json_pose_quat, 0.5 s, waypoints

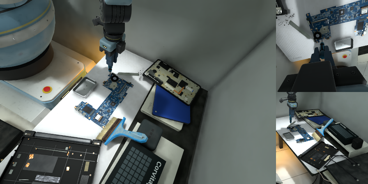R 572 50 145, -3 0 -100, -8 -100 0, 17. Camera 796 -333 595, -11 56 -82, 89 43 17
{"arm": {"position": [0.572, 0.050, 0.145], "rotation": [0.000, 0.999, -0.042, -0.014], "gripper": 0.017}}

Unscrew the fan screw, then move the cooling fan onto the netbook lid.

{"arm": {"position": [0.568, 0.044, 0.144], "rotation": [-0.010, 0.827, -0.562, -0.013], "gripper": 0.000}}
